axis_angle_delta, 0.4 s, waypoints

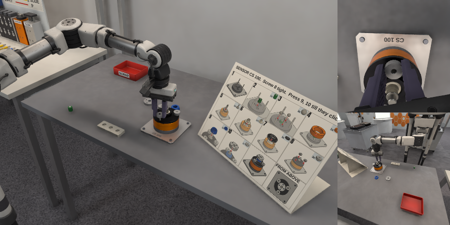R 631 -403 93, 0 0 -100, -26 96 0, 23. Base. Camera -76 -909 693, 69 46 -57, 55 -83 0

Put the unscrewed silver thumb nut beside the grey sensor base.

position: 1.9 1.3 3.3; gripper: 1.3
base: 0.0 0.0 0.0
